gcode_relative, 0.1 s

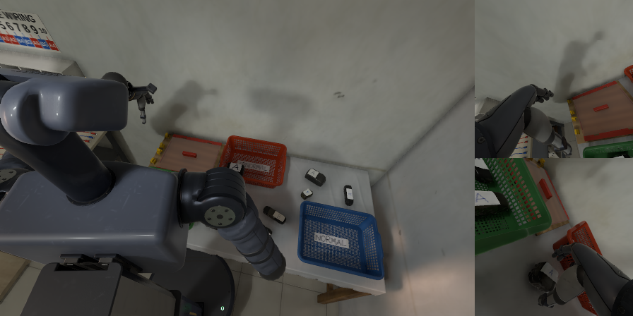R 364 -219 805, 4 -25 -97, 99 17 0, 82, tips 15 -2 125, 24 95 126, 6 96 126, -10 40 66, -22 39 59. L 541 93 1167, 0 0 -100, -100 0 0, 96, tips 15 12 123, 21 -106 124, 4 -106 125, -13 -107 122, -28 -104 102. Base. Camera -150 -250 1780, 60 -2 -80, -1 -100 2

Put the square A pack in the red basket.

T1 G91 G1 X0.4 Y-0.5 Z-5.8 A0.0 B0.0 C0.0 S75.4
T1 M100 (thumb) 0.0 1.9 0.0
